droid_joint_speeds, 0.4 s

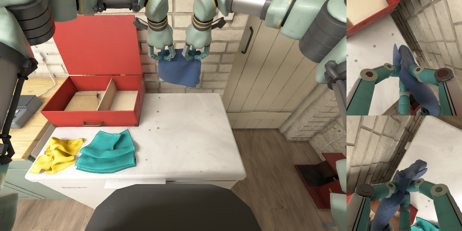R joints 110 16 -101 70 -116 88 29, 684 -85 314, 44 4 -90, -90 1 -44, 7, tips 0 -14 144, 10 4 142, -8 6 142. L joints 118 8 -118 66 -97 76 33, 682 38 314, 44 -3 -90, 90 0 44, 9, tips 0 15 144, 10 -5 142, -10 -6 142. Torso joints 419. Base. Head 0 48. Camera 107 -4 602, 66 0 -75, 0 -100 0

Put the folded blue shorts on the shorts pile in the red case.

[0.00, 0.01, 0.00, 0.01, 0.00, 0.00, 0.00, 0.95, 0.000, 0.000, 0.000, 0.000, 0.000, 0.000, 0.000, 0.000, 0.000, 0.00, -0.01, 0.00, -0.01, 0.00, 0.00, 0.00, 0.95, 0.000, 0.000, 0.000, 0.000, 0.000, 0.000, 0.000, 0.000, 0.000, 0.000, 0.000, 0.278, 0.004, 0.00, 0.00]
